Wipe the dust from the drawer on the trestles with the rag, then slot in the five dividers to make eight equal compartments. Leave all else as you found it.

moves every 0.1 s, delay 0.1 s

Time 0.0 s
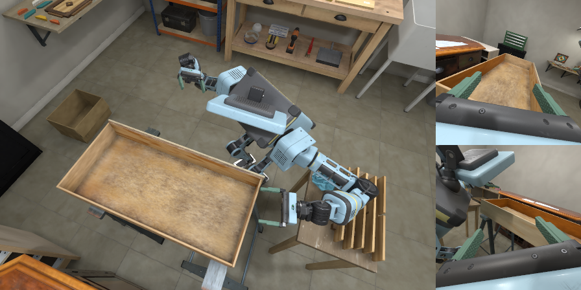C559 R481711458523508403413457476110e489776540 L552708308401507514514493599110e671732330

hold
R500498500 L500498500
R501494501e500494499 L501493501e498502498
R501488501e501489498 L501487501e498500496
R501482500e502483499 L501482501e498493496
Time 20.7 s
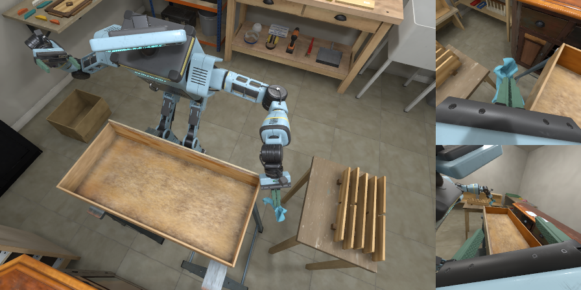C559 R350663439573507432441457431110e311727512 L567719309516572433402520499003e575685420

L452503476501509495500
L452503477501509494500
L453503477501509494500e479486469
L453503477501509494500
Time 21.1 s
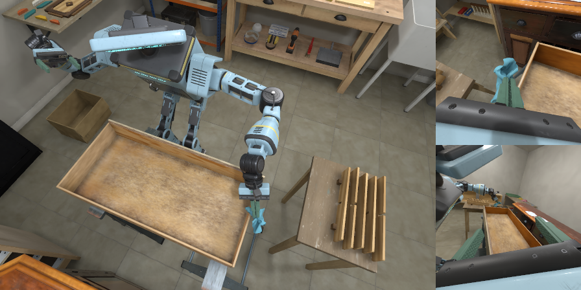C559 R350663439573507432441457431110e311727512 L546721298512572432405528513003e567677407

L452504478501509494500
L451503478501510494500
L453503478502510493500
L455504479502509493500
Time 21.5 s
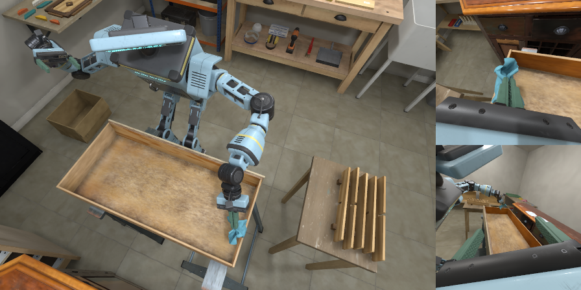C559 R350663439573507432441457431110e311727512 L525723288510573432411537527003e553671394

L459503482501508494500
L473502489501506496500
L488500495
hold
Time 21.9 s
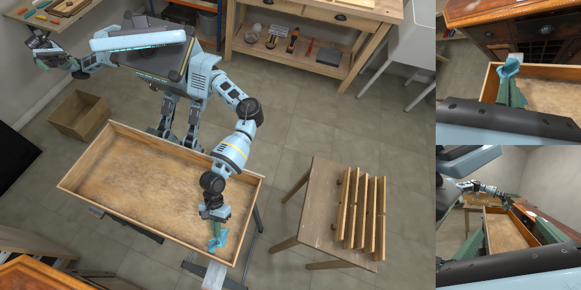C559 R350663438573507432441457431110e311727512 L512723283508573433416542535003e543669387

L499500500500500500500
L500500500
hold
hold
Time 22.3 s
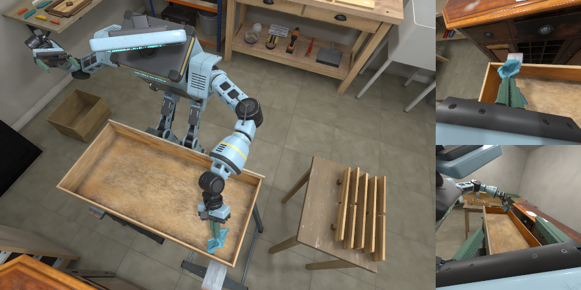C559 R350663439573507432441457431110e311727512 L512723283508573433416542535003e543669387

hold
hold
hold
hold
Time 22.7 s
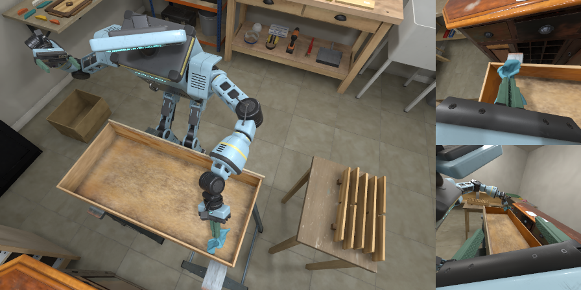C559 R350663439573507432441457431110e311727512 L512723283508573433416542535003e543669387

hold
hold
hold
hold
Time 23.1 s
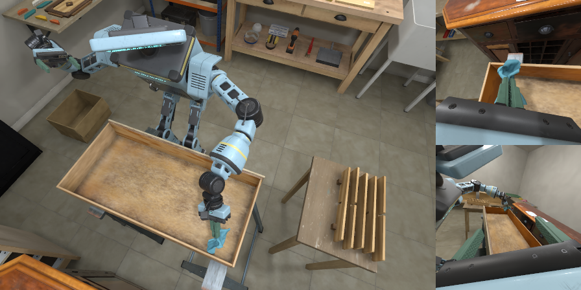C559 R350663439573507432441457431110e311727512 L512723283508573433416542535003e543669387

hold
L500504500
L503523503
L506543507e506518500
L508553508500499500500e505522499
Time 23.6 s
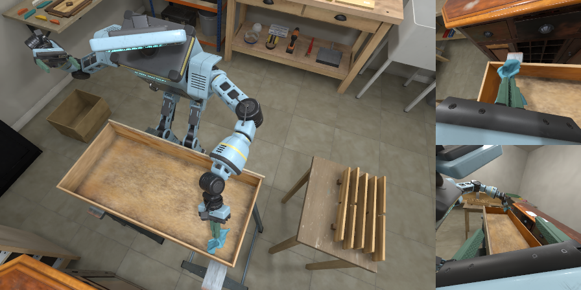C559 R350663439573507432441457431110e311727512 L513730284509573433416542535003e544673387

L508553507e501521498
L506550506500499500500
L506545504
L505537498
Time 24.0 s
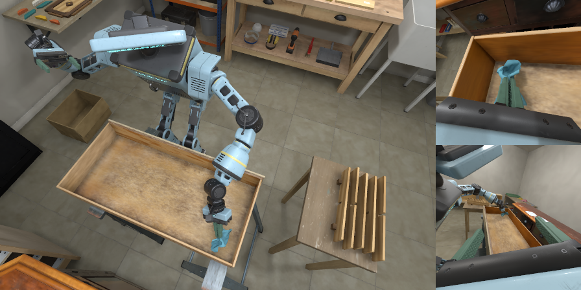C559 R350663439573507432441457431110e311727512 L516753287510573433416542534003e543681385

L509528494500500499500e488508493
L526514493499499494500e494502497
L542504491498498490500
L528503478498499493500
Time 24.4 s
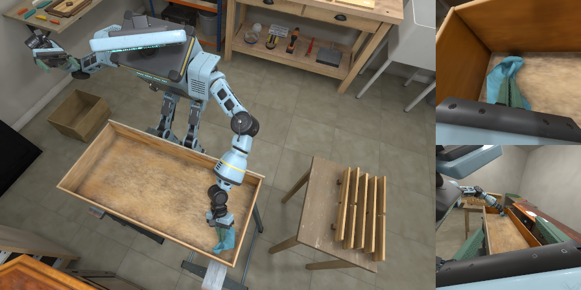C559 R349663439573507432441457432110e311727512 L524762284514572432418547533003e541684384

L501503463497502498500
L477503468497503501500
L465503485499502504500
L456503505501501506500
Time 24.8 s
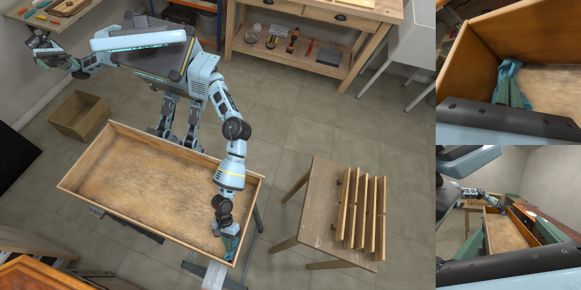C559 R350663438573507432441457431110e311727512 L523762272514568429420550532002e528688378

L451504520502500506500e501493500
L448504527503500507500
L447504527504500508500
L445504525505501508500
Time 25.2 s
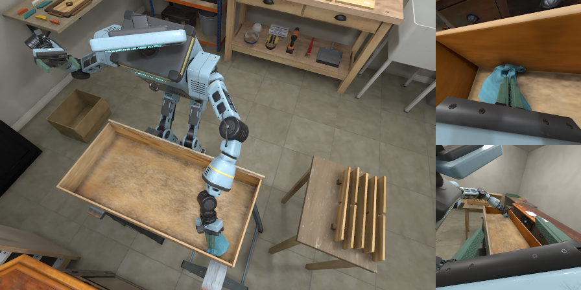C559 R350663439573507432441457431110e311727512 L502762280507571430415541533002e529684378

L445505524505501509500
L444505524506500509500
L444505524506500509500
L444505523506500509500e484502496
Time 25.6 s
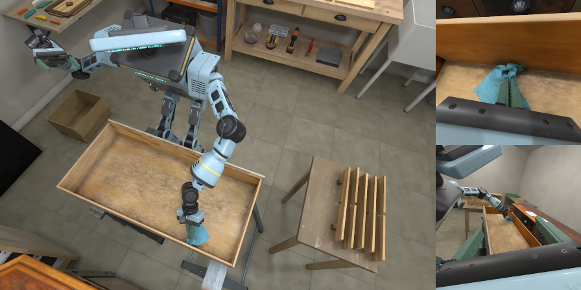C559 R350663439573507432441457431110e311727512 L479762290498576435411528535002e523682376

L445504523506500509500e484505496
L445504523505501510500
L444504524505501510500
L445504523505500509500
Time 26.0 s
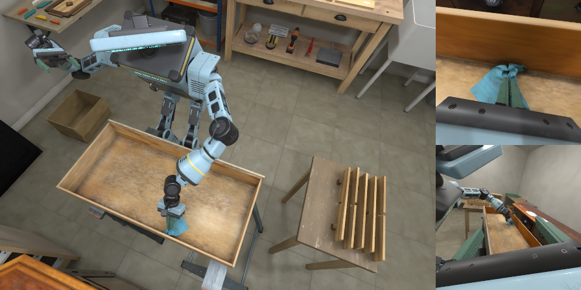C559 R350663439573507432441457431110e311727512 L456763299487579440408512537003e515684374

L444504523505500509500e479516497
L449503522505501509500e489533500
L466502517504501507500e495532501
L486502508e498516501
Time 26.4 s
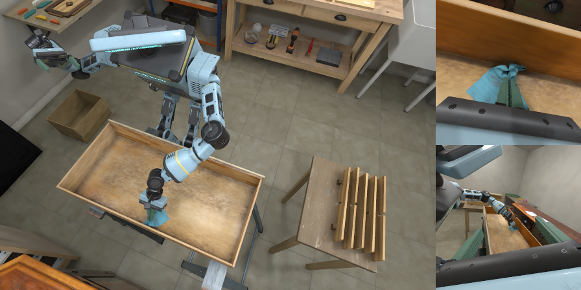C559 R350663439573507432441457431110e311727512 L434763309476580445407498537003e510693374

Le501505501
hold
hold
L501502504
